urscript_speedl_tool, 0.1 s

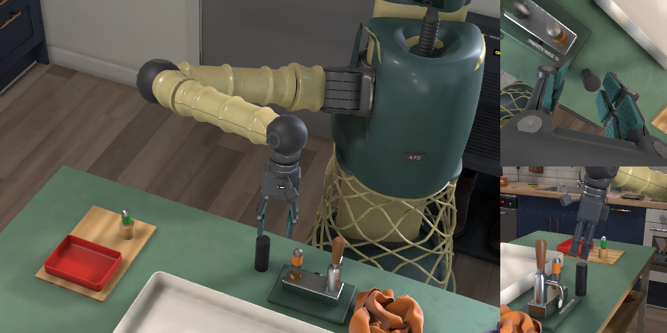R 104 1312 1296, -6 98 -20, -100 -4 6, 52. Camera 2323, 2 66 75, 100 -4 0

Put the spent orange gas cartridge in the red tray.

speedl(in_tool([0.034, -0.145, -0.021, -0.08, 1.12, 0.40]), a=5)
rq_move(136)
